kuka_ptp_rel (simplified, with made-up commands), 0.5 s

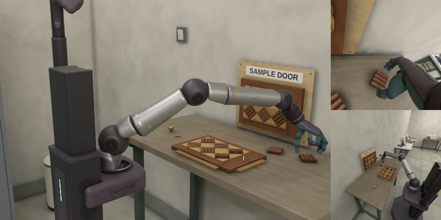R joints 41 58 21 41 -33 47 24, 690 -423 845, 1 -2 -100, 72 -70 2, 68, tips 15 5 125, 24 88 125, 7 89 125, -10 40 66, -22 39 59. Torso joints 495. Base. Camera -620 -1150 1377, 61 75 -26, 78 -63 0

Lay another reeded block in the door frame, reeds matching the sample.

PTP_REL {A1 0.28, A2 0.84, A3 -0.02, A4 1.59, A5 -1.11, A6 -2.19, A7 1.23}
GRIP(53.4)
SET_thumb({thumb_x 0.0, thumb_y 6.2, thumb_z 0.0})
SET_index({index_x 0.0, index_y -5.5, index_z 0.0})
SET_middle({middle_x 0.0, middle_y -6.0, middle_z 0.0})
